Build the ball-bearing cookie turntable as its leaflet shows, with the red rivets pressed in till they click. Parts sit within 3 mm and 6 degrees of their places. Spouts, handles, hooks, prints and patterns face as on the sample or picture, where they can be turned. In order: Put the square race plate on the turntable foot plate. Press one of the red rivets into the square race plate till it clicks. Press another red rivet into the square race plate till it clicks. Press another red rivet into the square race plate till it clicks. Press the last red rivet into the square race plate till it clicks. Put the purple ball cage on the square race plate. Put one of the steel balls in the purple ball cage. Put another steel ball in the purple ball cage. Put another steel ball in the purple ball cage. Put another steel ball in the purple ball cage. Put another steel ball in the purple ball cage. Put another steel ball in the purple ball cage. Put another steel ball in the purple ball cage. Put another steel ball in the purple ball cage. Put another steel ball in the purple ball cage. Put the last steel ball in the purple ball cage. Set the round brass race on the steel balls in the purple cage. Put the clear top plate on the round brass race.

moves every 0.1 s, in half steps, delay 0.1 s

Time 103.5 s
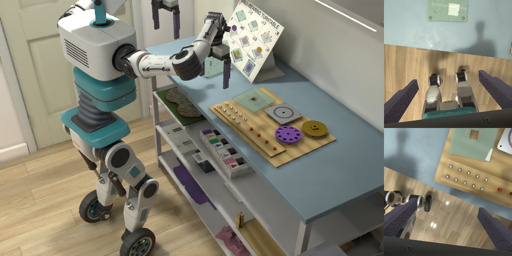C538 R518754653500600500567500426128e493694582 L468734725500600500567500426128e408680769

hold
B500500499
B500500495
B500500491
B500500486
B500500481
B500500476
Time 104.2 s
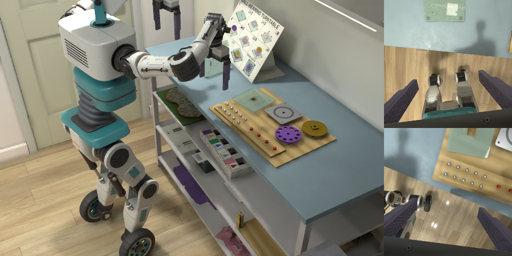C538 R517754648500600500565500424128e489694578 L469734723500600500565500424128e412680768

B500500472
R499500498 B500500468
B500500464
B500500459
L502500499 B500500455
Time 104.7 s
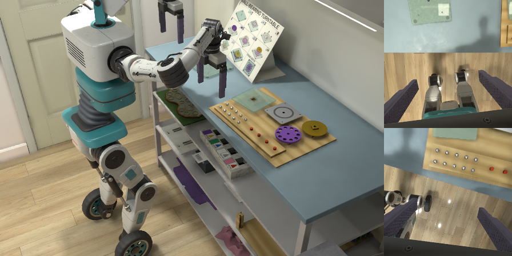C538 R514754634500600500555500417128e476694566 L475734713500600500555500417128e424680765

B500500451
B500500448
B500500444
R500500497 L499500498 B500500440
B500500437
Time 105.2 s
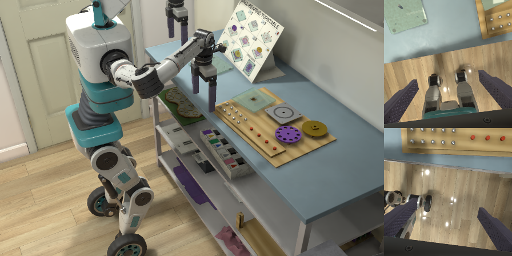C538 R504754610500600500538500407128e453694551 L482734696500600500538500407128e443680756

B500500434
B500500431
B500500428
B500500425
B500500423
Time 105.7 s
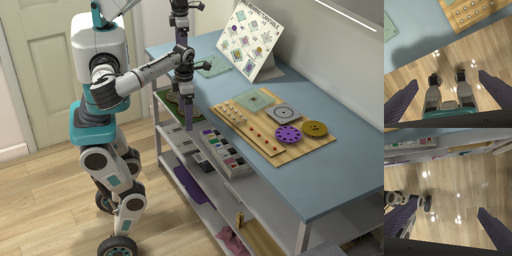C538 R485754583500600500512500401128e419694539 L485734671500600500513500401128e464680739

B500500422
B500500420
B500500418
B500500416
B500500415
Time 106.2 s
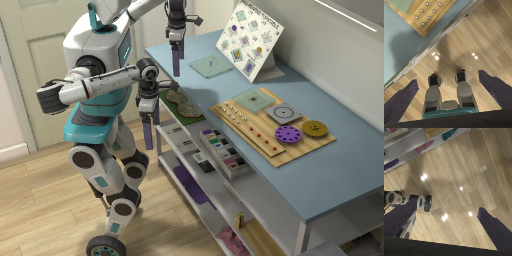C538 R454754559500600500482500402128e378694537 L481734643500600500482500402128e482680714

B500500414
B500500414
B500500414
R498500501 B500500414
B500500414
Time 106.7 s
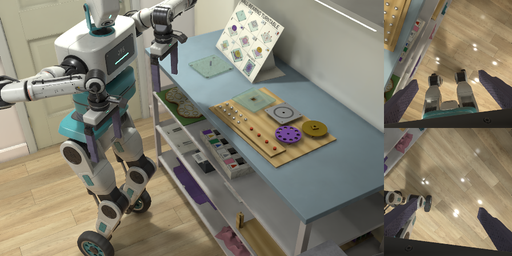C538 R415754545500600500451500413128e336695549 L468734616500600500451500413128e491680683

B500500414
B500500415
B500500416
B500500417
B500500418
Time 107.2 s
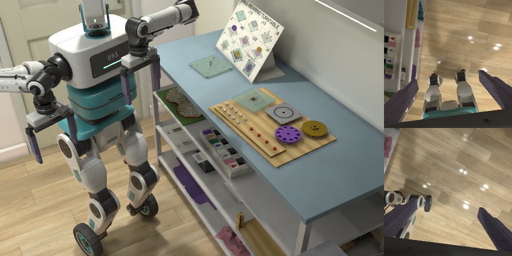C538 R373754545500600500426500433128e300695574 L446734595500600500426500433128e490680651

B500500420
B500500422
B500500424
B500500426
B500500429
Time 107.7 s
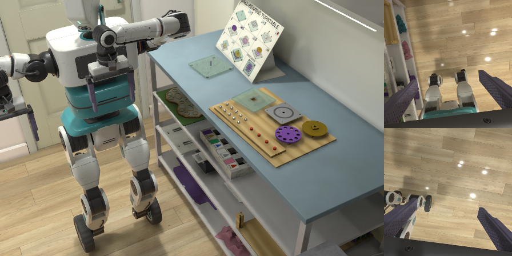C538 R337754556500600500409500458128e276695605 L421734582500600500409500458128e480680623

B500500432
B500500435
B500500438
B500500441
R502500499 B500500445
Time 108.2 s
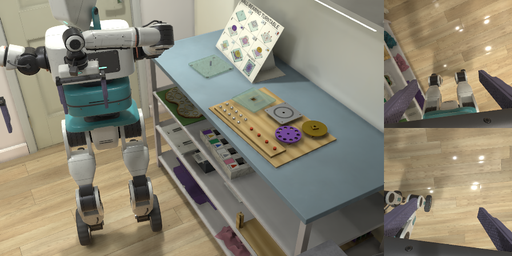C538 R310754574500600500402500482128e263695635 L398734578500600500402500482128e466680603

B500500449
B500500452
B500500456
B500500461
L502500499 B500500465
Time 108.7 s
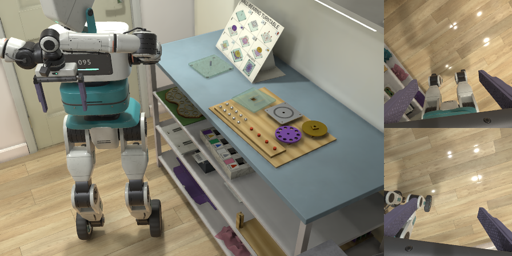C538 R294754590500600500400500500128e259694658 L381734578500600500400500500128e453680591

B500500469
B500500474
B500500478
B500500483
R502500499 L503500500 B500500487
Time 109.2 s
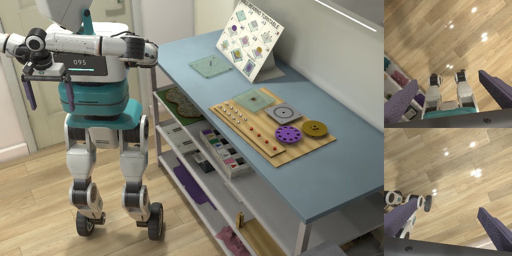C538 R286754601500600500401500511128e259694671 L372734580500600500401500511128e445680586

B500500492
L500500500
hold
hold
hold
hold
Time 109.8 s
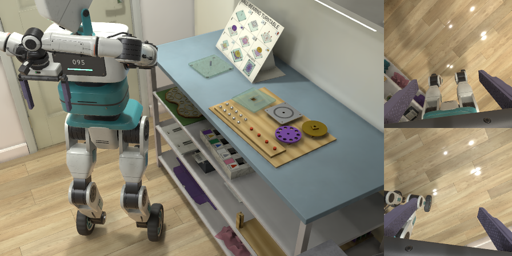C538 R285754603500600500401500513128e259694673 L370734580500600500401500513128e444680585

B503500504
B507500512
B513500521
B519501530
R502500496 B525501539
L503500498 B529501548
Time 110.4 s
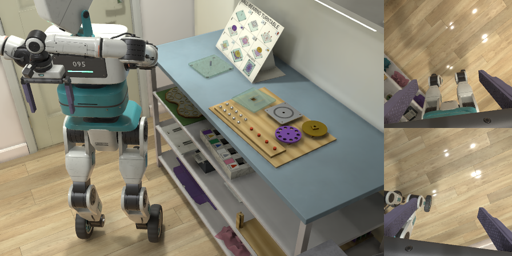C538 R290754589500600500400500505128e259693652 L376734572500600500400500505128e451680582

B533501555
B538502561
B542503566
B544503572
B546503576
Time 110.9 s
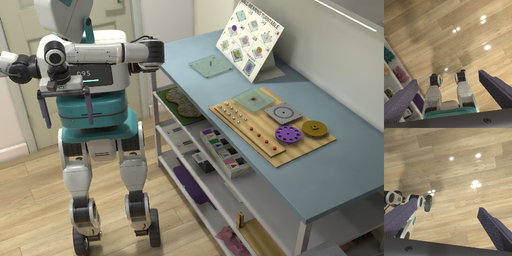C538 R311754547500600500402500483128e267693600 L399734551500600500402500483128e470680578

B548504578
R502500499 B549504580
B550504581
B550504581
L501500502 B549503579
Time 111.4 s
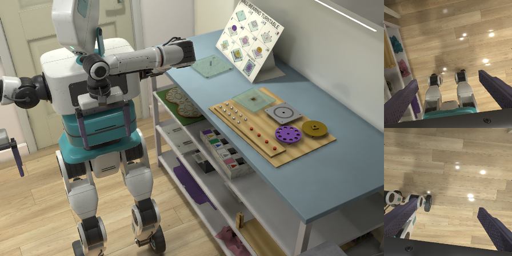C538 R352754501500600501411500454128e295693538 L435734532500600500411500454128e496680579

B547503577
B545503573
B542503569
B538503563
B535502557
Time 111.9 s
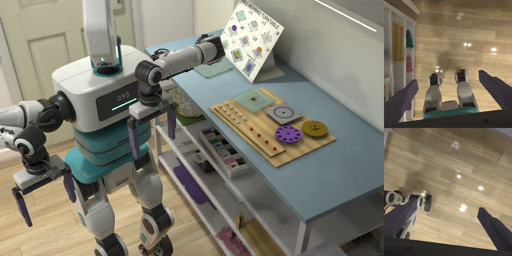C538 R401754472500600501428500431128e334693493 L473734524500600500428500431128e517680586

B531501550
R498500501 L499500498 B526501542
B520501533
B515500525
B510500516
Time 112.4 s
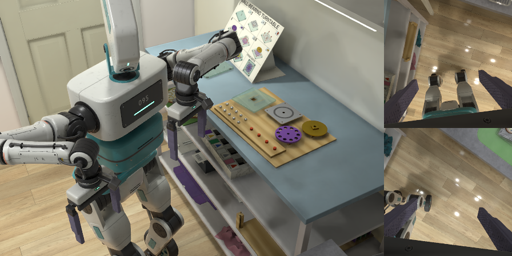C538 R433754462500600500440500420128e360693473 L495734525500600500440500420128e527680592

R496500498 L497500500 B504500507
L497500500
hold
hold
hold
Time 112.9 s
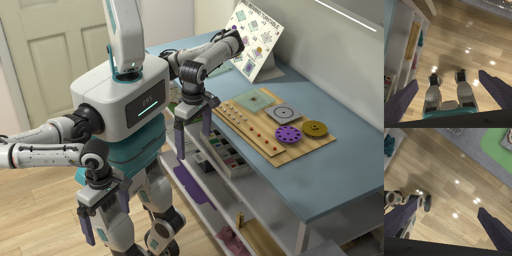C538 R436754461500600500441500419128e362694472 L497734525500600500441500419128e528680592

hold
hold
hold
B500500507
B500500521
L501500502 B500500537
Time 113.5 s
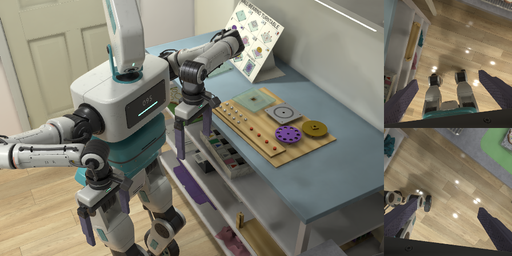C538 R438754461500600500443500418128e365694470 L498734526500600500443500418128e528680595

R503500500 B500500551
R503500500 B500500561
L501500502 B500500567
R501500502 B500500570
B500500568
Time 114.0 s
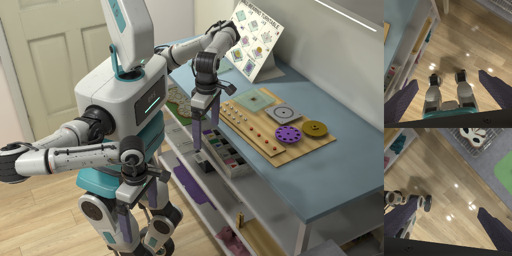C538 R465754466500600500461500408128e394693459 L510734543500600500461500408128e524680618

B500500562
B500500552
B500500540
L499500498 B500500525
R499500498 B501500510
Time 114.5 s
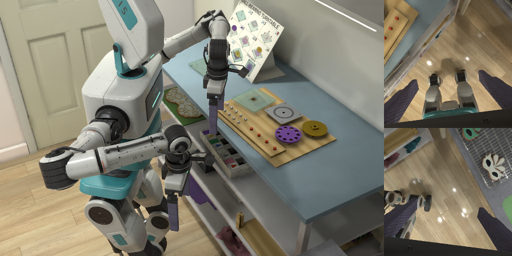C538 R489754476499600500481500402128e418693455 L517734560500600500481500402128e517680635

R498500497 L499500496 B511500501
L500500497 B526500498
B540500499
B547500500
B546500501
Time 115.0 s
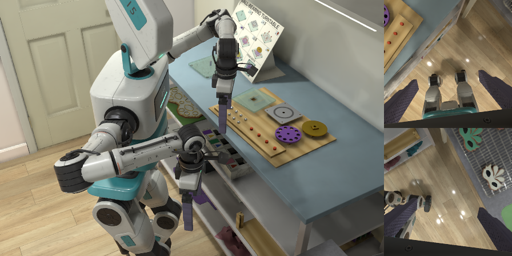C538 R501754474500600500481500402128e432694452 L529734558500600500481500402128e531680631

B536500501
B519500500
hold
hold
hold
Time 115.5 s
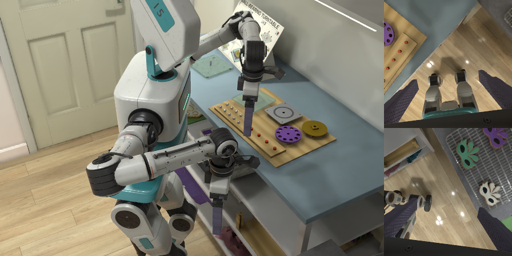C538 R514754472500600500481500402128e442694450 L542734556500600500481500402128e541680630

hold
hold
hold
L500500503500498500500
L507506512500492500500
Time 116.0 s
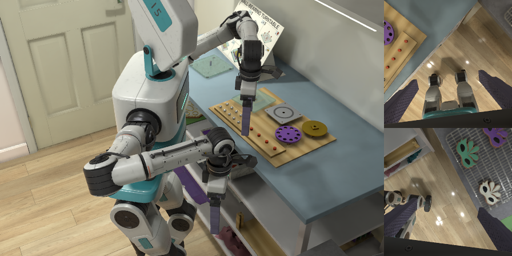C538 R513754472500600500481500402128e442694450 L542734556500600500481500402128e541680630

L514514525500484500500
L521520540500474500500
L526524550500466500500
L530528555500462500500
L530530555500462500500
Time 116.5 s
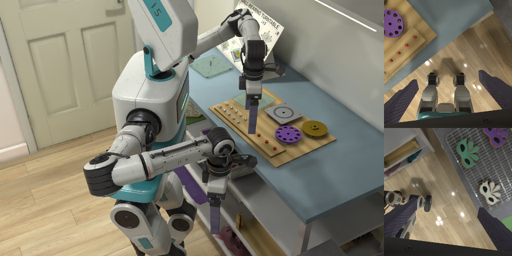C538 R514754472500600500481500402128e442694450 L547739565500600500504500400128e543682641

L531530557500462500500
L531528557500462500500e497508555
L531528557501462502500e495506552
L530528558501462502500
L531530557500462500500
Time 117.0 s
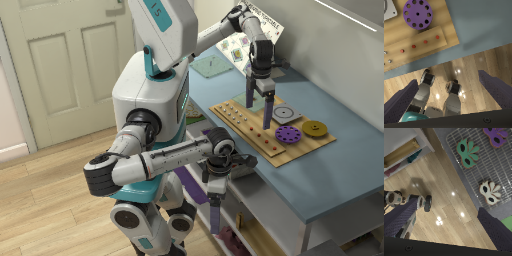C538 R514754472500600500481500402128e442694450 L556747581500600500539500408128e543685656

L531530557502462499500
L531528557502462499500
L530528555500460500500
L530528555500460500500
L530528558500462500500
